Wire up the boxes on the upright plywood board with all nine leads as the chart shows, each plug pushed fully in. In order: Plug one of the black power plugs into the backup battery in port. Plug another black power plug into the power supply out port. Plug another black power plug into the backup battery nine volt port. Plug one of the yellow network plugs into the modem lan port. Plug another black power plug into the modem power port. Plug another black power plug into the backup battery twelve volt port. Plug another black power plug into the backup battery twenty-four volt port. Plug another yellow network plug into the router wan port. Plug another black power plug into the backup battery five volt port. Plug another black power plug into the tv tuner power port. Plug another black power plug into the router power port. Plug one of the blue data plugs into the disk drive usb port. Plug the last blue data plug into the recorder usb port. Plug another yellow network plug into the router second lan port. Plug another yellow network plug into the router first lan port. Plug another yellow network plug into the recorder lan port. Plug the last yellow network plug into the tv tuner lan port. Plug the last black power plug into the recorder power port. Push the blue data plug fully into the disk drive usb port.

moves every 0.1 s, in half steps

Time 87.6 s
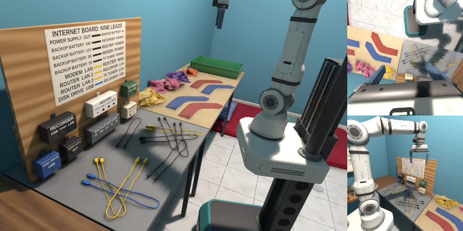C528 R558535544500600500491500400110e620494478

hold
B500500503
B500500511
B500500524
B500500540
R499500497 B500500555
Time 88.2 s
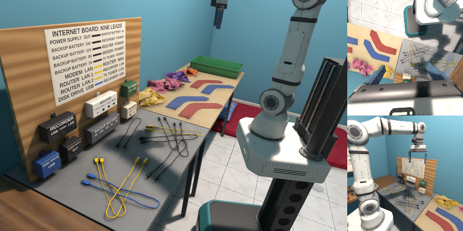C528 R555535540500600500496500400110e620494477

B500500569
R498500499 B501500581
R498500499 B501500592
R498500499 B500500603
B500500611
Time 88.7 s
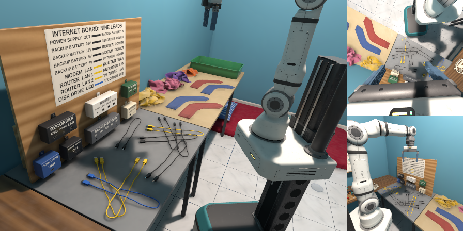C528 R543535521500600500518500402110e620494474

R502500501500498500500 B501502614
R497500496 B501502617
B499500614
B500501612
B504505601
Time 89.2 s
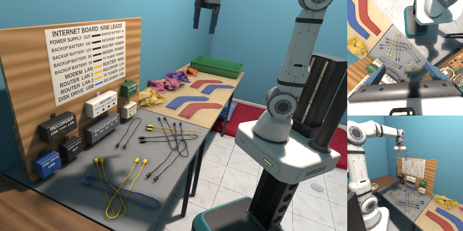C528 R534535490500600500548500412110e621494469

B501501588
B499498574
R505500521 B500502562
B499502551
R498500495500502500500 B497500539
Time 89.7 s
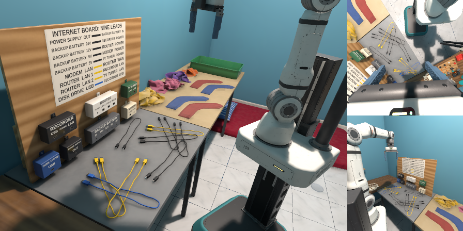C528 R531535469500600501563501422110e622494466

B498501527
R500500500 B502502516
B511502510
R498500504 B522502505
B533501501
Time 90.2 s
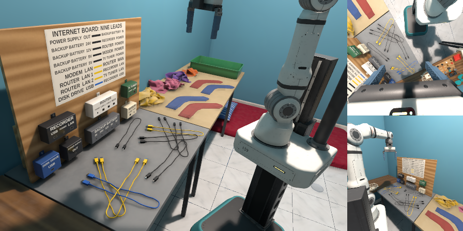C528 R528535463500600500566500425110e619494462

R497502494 B540500495
B544500494
B546500494
B546499494
B543499494
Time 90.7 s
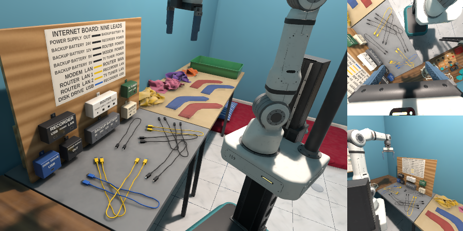C528 R509535446500600500566500425110e602494447

B536499493
B528499493
B518499493
hold
hold
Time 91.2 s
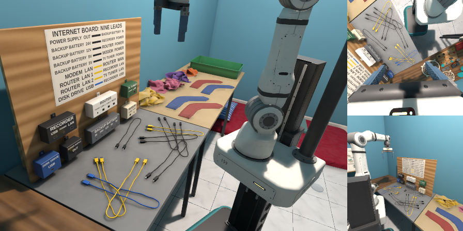C528 R501535440500600500565500424110e592494439

hold
hold
hold
hold
B500500500
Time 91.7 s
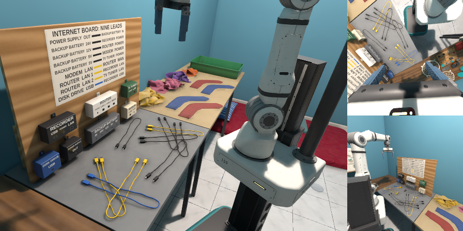C528 R501535440500600500565500424110e592494439

R500502500
R498510499e500510500
R500518500e500520500
R500524500e500528500
R500532500e500534500
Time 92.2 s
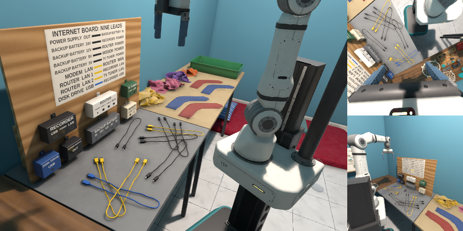C528 R501540440500600500565500424110e592497439

R500540500e500540500
R500548500e502542501
R500554500e503542499
R500548500e502542501
R500542500e500542500
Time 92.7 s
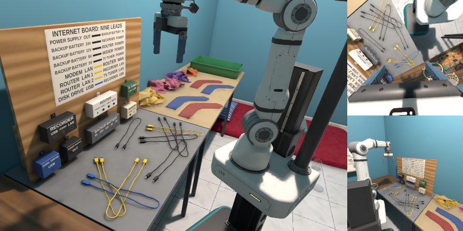C528 R501553440500600500565500424110e593508439

R500540500e500542500
R500542500e500542500
R500540500e500542500
R500540500e500542500
R500542500e500542500
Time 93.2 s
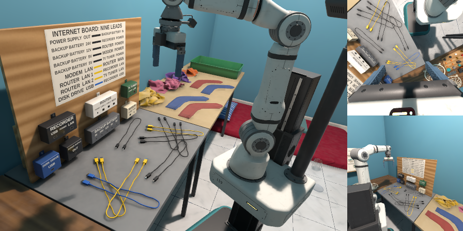C528 R501564440500600500565500424110e593520439

R500542500e500542500
R500540500e500542500
R500540500e500542500
R500540500e500542500
R500542500e500542500
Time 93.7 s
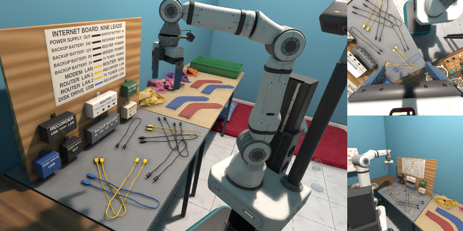C528 R501575440500600500565500424110e593531439

R500542500e500542500
R500542500e500542500
R500540500e500542500
R500542500e500542500
R500542500e500542500
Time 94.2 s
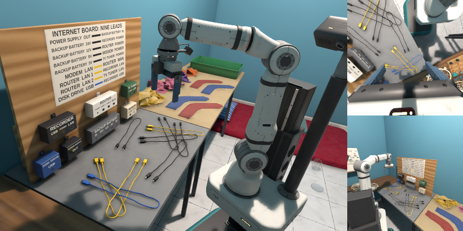C528 R501587440500600500565500424110e593542439

R500542500e500542500
R500540500e500542500
R500542500e500542500
R500540500e500542500
R500540500e500542500
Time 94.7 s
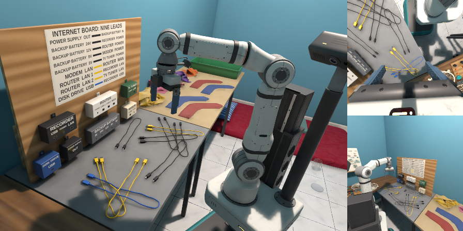C528 R501598440500600500565500424110e593554439

R500540500e500542500
R500542500e500542500
R500540500e500542500
R500534500e500542500
R500526500e498540499
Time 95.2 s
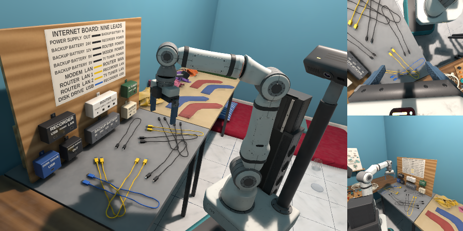C528 R501608440500600500565500424110e592565439

R500520500e498528499
R500512500e500512500
hold
hold
hold
R489502508495502504460
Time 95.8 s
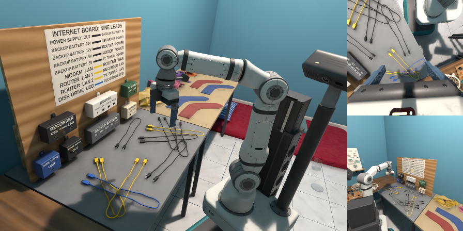C528 R501610440500600500565500424110e592569439

R473506517493506510460
R452514531486512517460
R437520541482516525460
R431524549481518526460
R433526548483516527460
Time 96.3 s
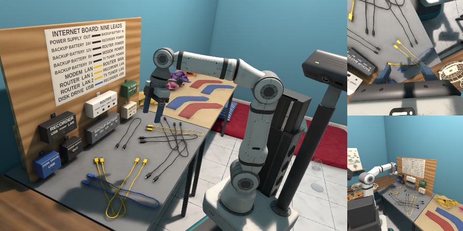C528 R488614448483598488557499418075e588569440

R450524539488512523460
R471516525492510514461
R485508510496504507500
hold
hold
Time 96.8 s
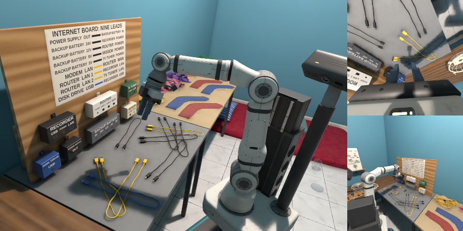C528 R480618454471594482551500414030e586569441

hold
hold
R495512509499496502500
R488528518498490504500
R476552532497482505500
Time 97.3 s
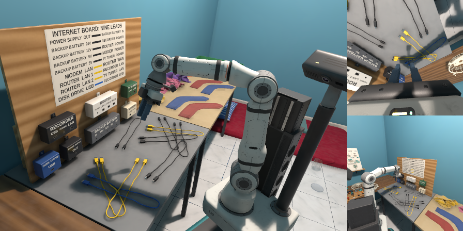C528 R479620456470593481554500416027e585569441

R468568542494476508500
R464580551493470510500
R463584553493468510500
R460586553493468510500
R460586553491468509500
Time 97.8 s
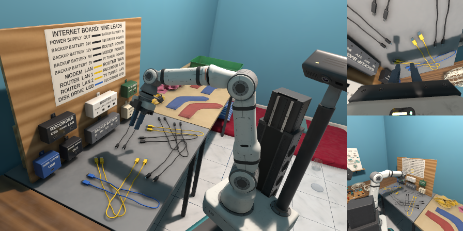C528 R469641469470589466575500434027e569572450

R462586554492468507500
R460584553492470507500
R455572551492474507500
R453558545493478505500
R460538533496486503500
